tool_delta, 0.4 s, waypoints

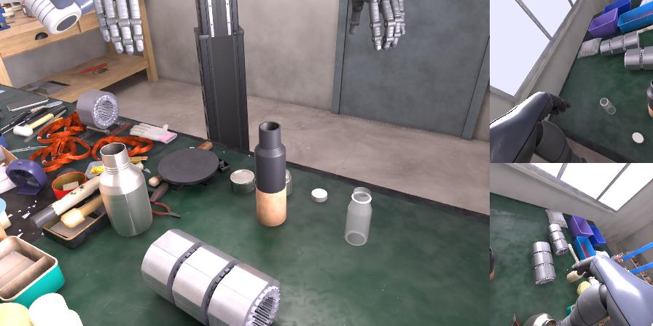R -213 194 741, 0 100 0, 24 0 -97, 96, tips 15 -12 123, 21 106 124, 4 106 125, -13 107 122, -28 104 102. L 240 245 841, 0 100 0, -24 0 97, 96, tips 15 12 123, 21 -106 124, 4 -106 125, -13 -107 122, -28 -104 102. Camera 646, -3 55 84, 100 5 0

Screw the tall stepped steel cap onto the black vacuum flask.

R500499508 L500501508
